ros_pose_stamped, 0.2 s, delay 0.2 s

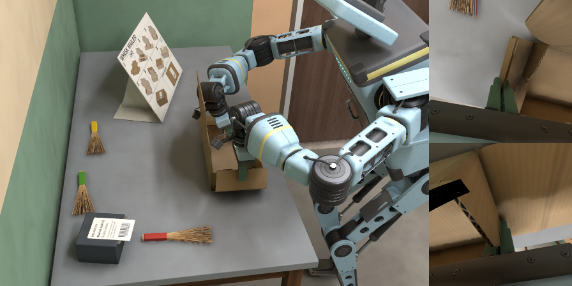R 490 -107 21, -39 -1 -92, 4 -100 0, 2. L 499 215 113, -1 7 -100, 6 -100 -7, 3. Base. Camera 691 1309 1062, -8 -80 -60, -100 8 2
right_pose: {position: {x: 0.4902, y: -0.1075, z: 0.0212}, orientation: {x: 0.980, y: 0.021, z: -0.199, w: 0.002}}
right_gripper: {position: 0.0024}
left_pose: {position: {x: 0.4987, y: 0.2151, z: 0.1134}, orientation: {x: -0.999, y: -0.031, z: 0.002, w: 0.034}}
left_gripper: {position: 0.0027}
base: {forward: 0.0000, left: 0.0000, turn_left: 0.000}

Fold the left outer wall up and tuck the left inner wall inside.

right_pose: {position: {x: 0.4873, y: -0.1082, z: 0.0112}, orientation: {x: 0.978, y: 0.019, z: -0.207, w: 0.003}}
right_gripper: {position: 0.0000}
left_pose: {position: {x: 0.5039, y: 0.1580, z: 0.1321}, orientation: {x: -0.986, y: -0.034, z: 0.007, w: 0.163}}
left_gripper: {position: 0.0041}
base: {forward: 0.0000, left: -0.0001, turn_left: 0.000}
